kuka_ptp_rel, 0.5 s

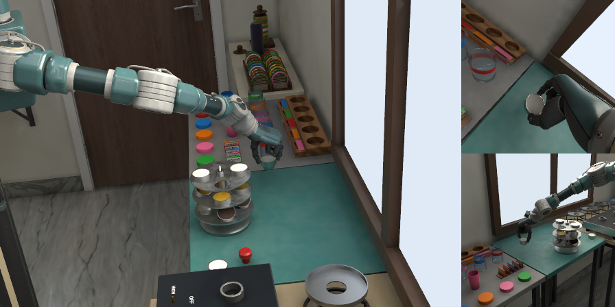R joints 75 24 -111 59 51 -35 77, 715 -110 885, 3 13 -99, 99 -16 1, 29, tips 15 16 124, 15 75 125, 7 45 63, -10 43 55, -22 42 51. Torso joints 824. Base. Camera 125 -1631 1745, 26 85 -46, 94 -34 -9

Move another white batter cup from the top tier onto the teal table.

PTP_REL {A1 0.26, A2 0.33, A3 0.21, A4 0.50, A5 0.09, A6 -0.32, A7 -0.20}
GRIP(13.6)
SET_torso({t1 -31.6})
